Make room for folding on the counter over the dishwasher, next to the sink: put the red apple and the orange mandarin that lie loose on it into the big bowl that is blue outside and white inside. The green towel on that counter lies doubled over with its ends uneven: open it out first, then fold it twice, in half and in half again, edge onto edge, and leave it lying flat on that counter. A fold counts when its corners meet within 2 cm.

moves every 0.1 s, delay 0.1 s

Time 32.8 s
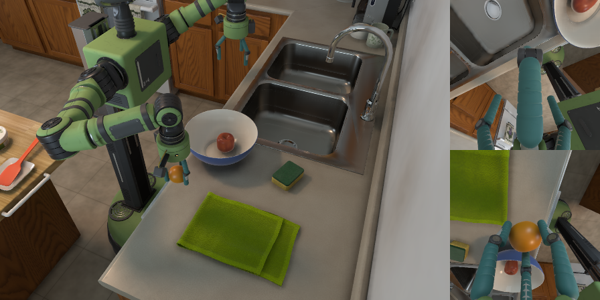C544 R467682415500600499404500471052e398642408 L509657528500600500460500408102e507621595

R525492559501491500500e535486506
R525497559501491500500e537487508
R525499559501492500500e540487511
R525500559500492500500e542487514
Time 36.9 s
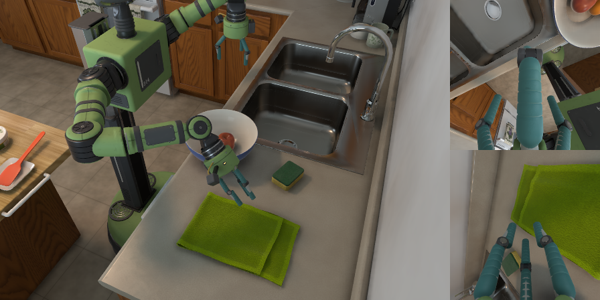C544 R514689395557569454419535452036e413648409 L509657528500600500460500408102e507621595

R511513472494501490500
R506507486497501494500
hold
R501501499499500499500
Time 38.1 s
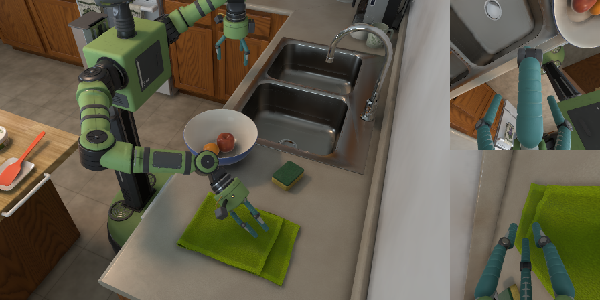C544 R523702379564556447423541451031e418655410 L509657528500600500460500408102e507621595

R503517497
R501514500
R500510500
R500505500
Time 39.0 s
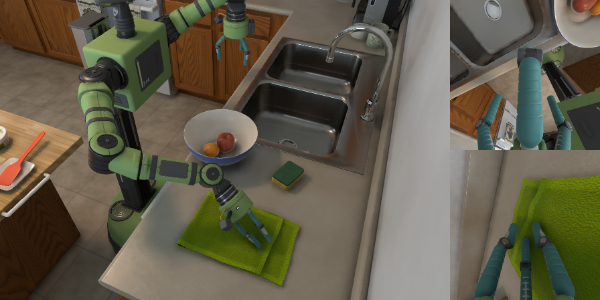C544 R525710378564556447424541451031e421659411 L509657528500600500460500408102e507621595

hold
hold
hold
R500502500
R500501500501500501490
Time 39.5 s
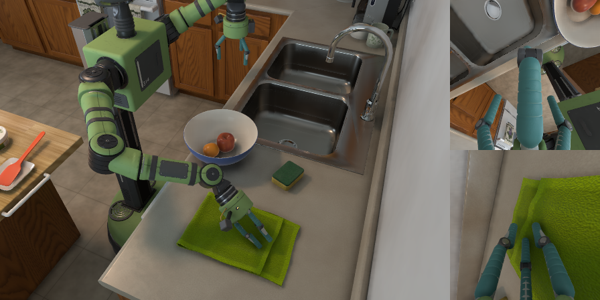C544 R525710378564555447424542451031e422659411 L509657529500600500460500408102e507621595

R499501500501500501490
R499502500500500500490
R499502500500500500494
R499503500500500500491
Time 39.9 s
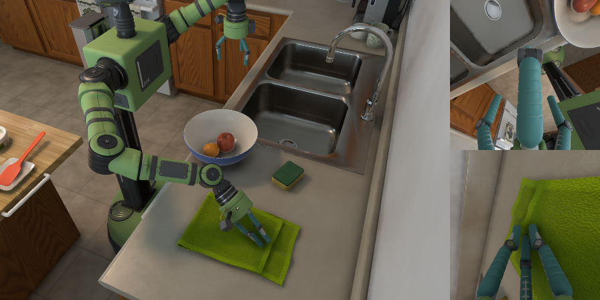C544 R525710378564556447424542451016e421659411 L509657528500600500460500408102e507621595

R499503500
R499503500500500500495
R500503500
R500503500
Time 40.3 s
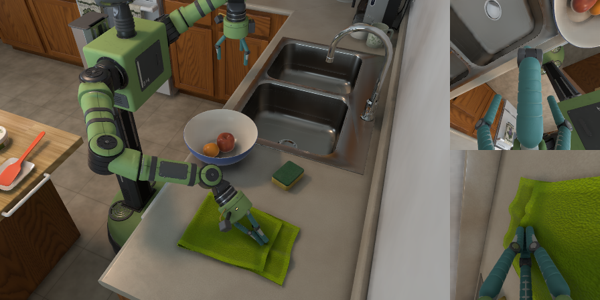C544 R525711378564556447424542451005e421660411 L509657528500600500460500408102e507621595

R500503500
hold
hold
R496495502501501502500e498492499
R490488504501501503500e492487497
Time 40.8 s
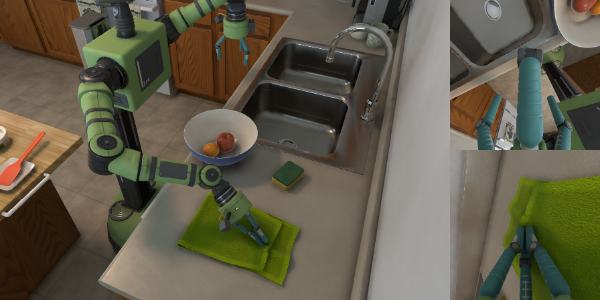C544 R525711378564556447424542451005e421660411 L509657529500600500460500408102e507621595

R480481509502501505500
R471479512503501505500
R470484513503501505500
R475490511502500504500
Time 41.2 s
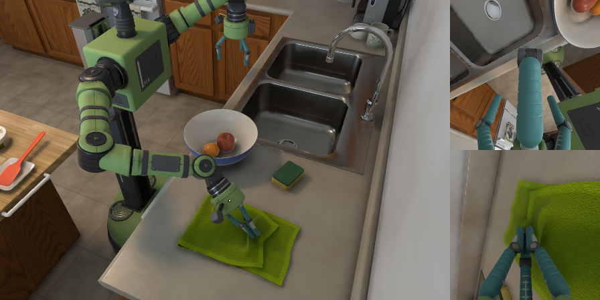C544 R517705381561560448421539453005e416655409 L509657528500600500460500408102e507621595

R486496506
R494499502
hold
R500500500
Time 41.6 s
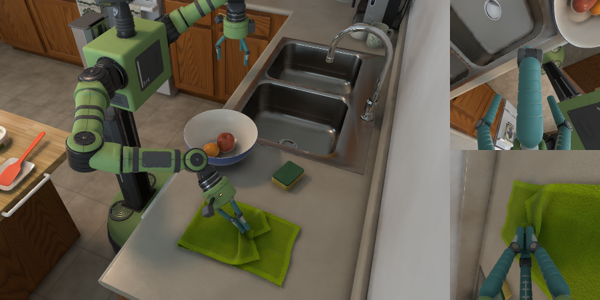C544 R512704384559563449420537453005e410654408 L509657528500600500460500408102e507621595

hold
R499500501
R493500503502500502500
R484500507503501504500
R470499512505501507500
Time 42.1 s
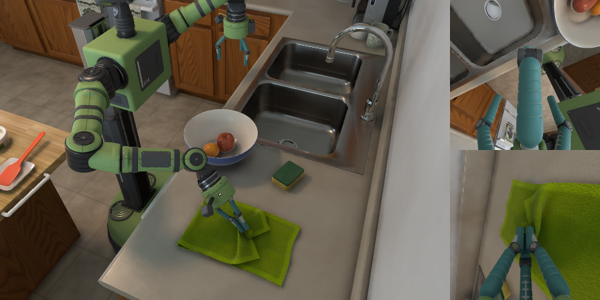C544 R511704384558564450419537454005e410654408 L509657528500600500460500408102e507621595

R458500518507500509500
R450500521508500510500
R447500523509500511500e463494500 Le500500499
R445500524509501512500
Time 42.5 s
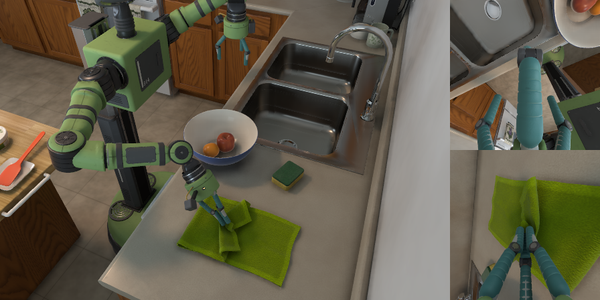C544 R496704390551573455416532457005e400653407 L509657528500600500460500408102e507621595

R445501524510501513500
R444501524510501513500
R444501524510500513500
R444501524510500513500
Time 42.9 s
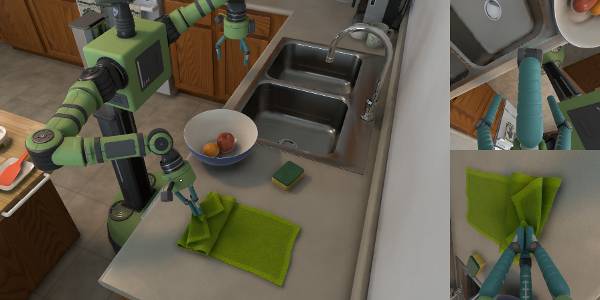C544 R477704399539584463411524461005e387652408 L509657528500600500460500408102e507621595

R445501524510500513500
R445502524509501513500
R448502523509501512500
R463501516506500509500
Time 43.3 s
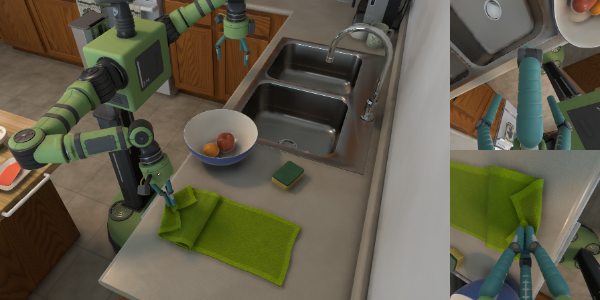C544 R457704407526593473408515463005e375654411 L509657528500600500460500408102e507621595

hold
R495501502501500502500
hold
hold
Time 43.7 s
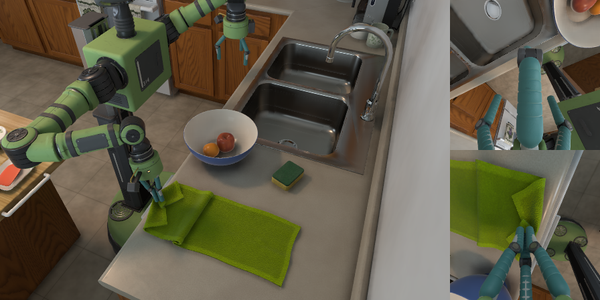C544 R450704410520595477407511464005e369655413 L509657528500600500460500408102e507621595

hold
R481502508503500504500
R464506515506500508500e478508511
R455509519508501509500e473512514
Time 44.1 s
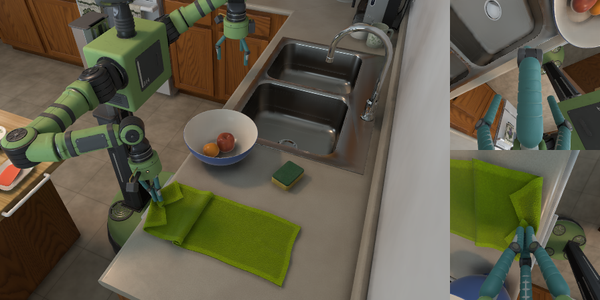C544 R447705411518596479407509464005e369655413 L509657528500600500460500408102e507621595

R460510517507501509500e476511512
R470510513505500507500e485505509
R480509510504500506500e489502506
R489506506
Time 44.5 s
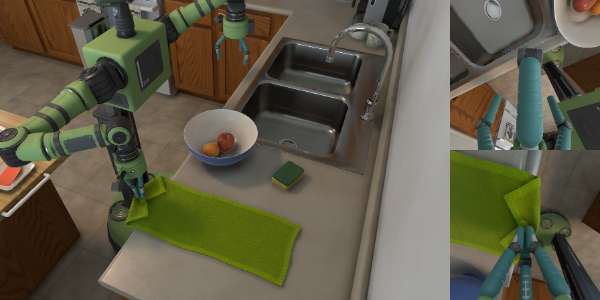C544 R433708417508599486406503465005e360659417 L509657528500600500460500408102e507621595

hold
hold
R499500500
hold
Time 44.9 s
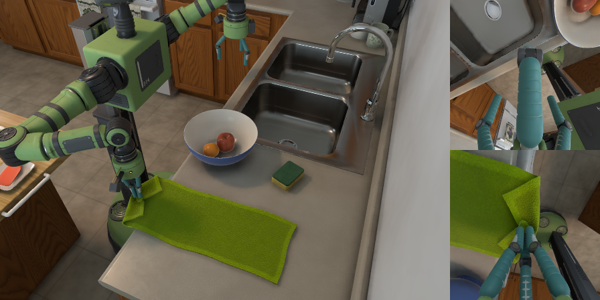C544 R431709418506599488406502465005e359659418 L509657528500600500460500408102e507621595

R500500500500500500510
R501498499
R501497499500500500527
R501495499
